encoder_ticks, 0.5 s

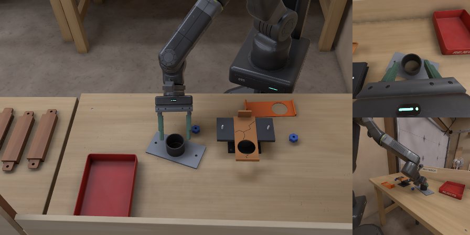R joints 22 37 85 65 38 86, 635 -131 56, 69 32 -64, 42 -91 1, 69. Torso joints 331. Base. Camera 1215 213 972, -55 -31 -78, -43 90 -6
2302,2469,3020,2785,2484,3023,69,331,0,0,2048

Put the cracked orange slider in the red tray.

2299,2303,3177,2800,2478,3029,56,331,0,0,2048
